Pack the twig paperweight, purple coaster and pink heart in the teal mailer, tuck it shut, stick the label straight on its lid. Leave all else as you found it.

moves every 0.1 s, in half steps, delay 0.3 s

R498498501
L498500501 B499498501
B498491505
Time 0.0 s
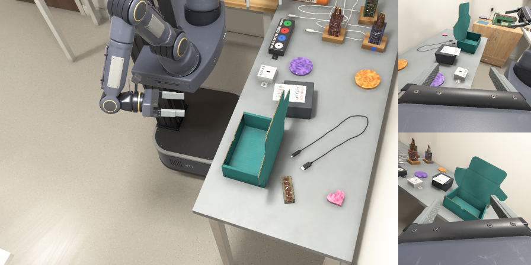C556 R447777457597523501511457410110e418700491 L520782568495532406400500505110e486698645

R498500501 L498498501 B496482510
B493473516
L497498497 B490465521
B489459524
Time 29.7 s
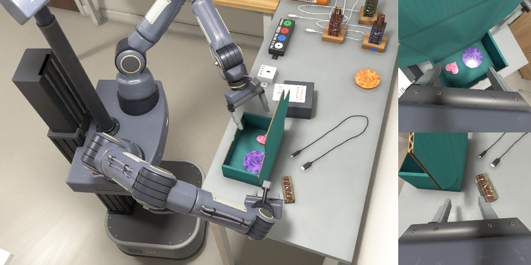C556 R513822393509572568599500486059e442737365 L503794453524586454415496448100e455725548

R536486513 L531466556492536497500
R511492504499498498500 L535474550495536498500
R499496498 L540482542495538498500
L546492535494538496500
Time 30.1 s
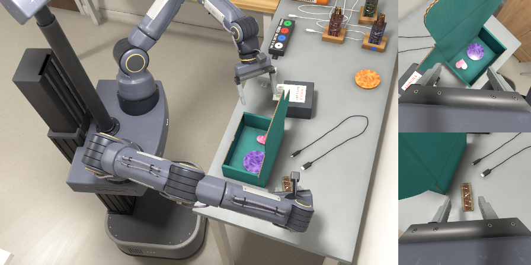C556 R526818396497574567600501504059e454751374 L510785466511583445404495473100e455735560

R498498501500500500500 L548502529494536496500
L549510522495536498500
R497498499 L550518515495536498500
L553526512494536496500
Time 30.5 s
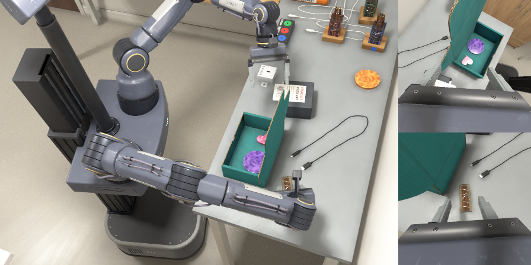C556 R527818396498574567600500503059e454751374 L520783475497580440400497501100e462747559

L550532509494534496500
L545532504495534498500
L527520501497520497500
hold
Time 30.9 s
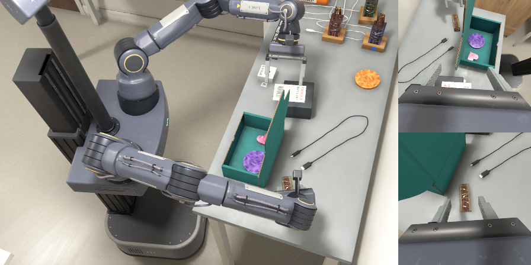C556 R527818396498575567600500503059e454751374 L530787477483578439403499525100e470754551

hold
L498498501502500499500
hold
hold
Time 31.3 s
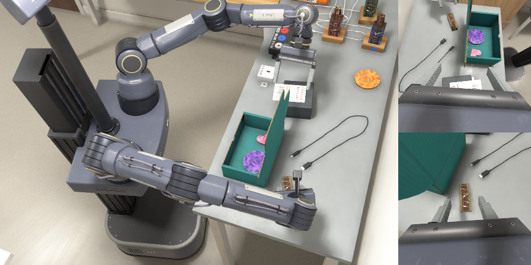C556 R526818396498574567600500503059e454751374 L535791478477576440407501537100e476759539

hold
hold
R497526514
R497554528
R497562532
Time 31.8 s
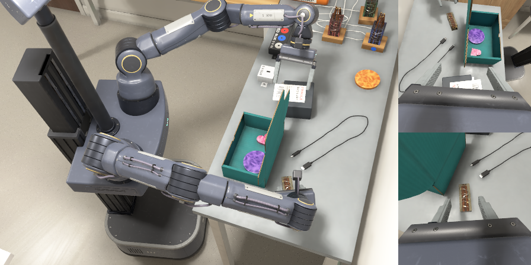C556 R527818396498574567600500503059e454751374 L535791477476577441407500537100e476759538

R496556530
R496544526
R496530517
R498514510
